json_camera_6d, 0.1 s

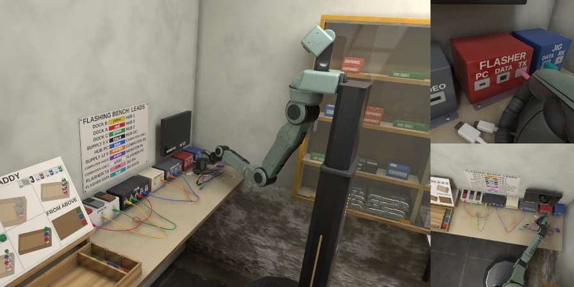R -131 190 2015, -54 83 12, -28 -32 91, 0, tips 23 47 127, 25 65 130, 8 53 78, -13 51 69. Base. Camera 817, 7 -95 -31
{"arm": {"position": [-0.131, 0.190, 2.015], "rotation": [-0.792, -0.458, -0.405, -0.279, -0.318, 0.906], "gripper": 0.000, "thumb": [0.023, 0.047, 0.127], "index": [0.025, 0.065, 0.130], "middle": [0.008, 0.053, 0.078], "ring": [-0.013, 0.051, 0.069]}, "base": [0.000, 0.000, 0.000]}

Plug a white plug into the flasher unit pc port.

{"arm": {"position": [-0.132, 0.194, 2.015], "rotation": [-0.793, -0.457, -0.404, -0.279, -0.316, 0.907], "gripper": 0.000, "thumb": [0.022, 0.049, 0.127], "index": [0.025, 0.063, 0.129], "middle": [0.008, 0.053, 0.080], "ring": [-0.014, 0.050, 0.071]}, "base": [0.000, 0.000, 0.000]}
